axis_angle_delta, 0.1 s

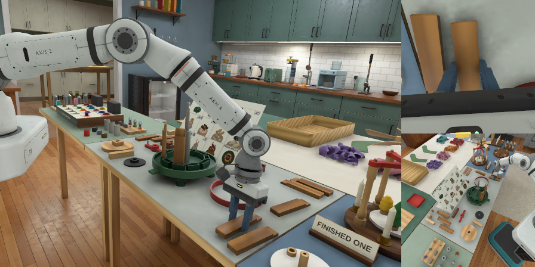R 698 -247 19, -8 -4 -100, -41 91 0, 35. Base. Camera 396 -820 428, 29 92 -26, 96 -28 7

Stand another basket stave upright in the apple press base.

position: -0.5 0.8 2.3; rotation: 0.99 -0.17 0.00 3.0; gripper: 2.5
